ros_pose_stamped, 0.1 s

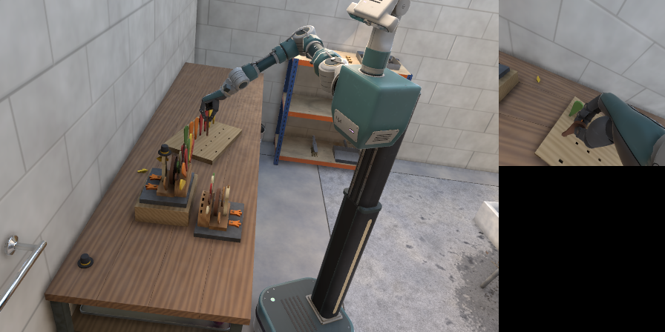R 378 -551 200, 10 14 -98, 81 -59 0, 1, tips 15 40 124, 24 56 125, 6 56 125, -10 42 56, -22 41 51. Base. Camera 859 897 960, -37 -75 -54, -92 36 13
pose: {position: {x: 0.3777, y: -0.5508, z: 0.1999}, orientation: {x: -0.888, y: -0.451, z: -0.077, w: 0.040}}
gripper: {position: 0.0010}
thumb: {thumb_x: 0.0152, thumb_y: 0.0397, thumb_z: 0.1238}
index: {index_x: 0.0236, index_y: 0.0555, index_z: 0.1253}
middle: {middle_x: 0.0059, middle_y: 0.0558, middle_z: 0.1247}
ring: {ring_x: -0.0101, ring_y: 0.0422, ring_z: 0.0562}
little: {little_x: -0.0218, little_y: 0.0415, little_z: 0.0508}
base: {forward: 0.0000, left: 0.0000, turn_left: 0.000}

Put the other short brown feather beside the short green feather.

pose: {position: {x: 0.3904, y: -0.5077, z: 0.2140}, orientation: {x: -0.859, y: -0.486, z: -0.128, w: 0.094}}
gripper: {position: 0.0000}
thumb: {thumb_x: 0.0172, thumb_y: 0.0560, thumb_z: 0.1177}
index: {index_x: 0.0218, index_y: 0.0472, index_z: 0.1222}
middle: {middle_x: 0.0055, middle_y: 0.0484, middle_z: 0.1214}
ring: {ring_x: -0.0106, ring_y: 0.0418, ring_z: 0.0568}
little: {little_x: -0.0212, little_y: 0.0411, little_z: 0.0510}
base: {forward: 0.0001, left: 0.0000, turn_left: 0.000}
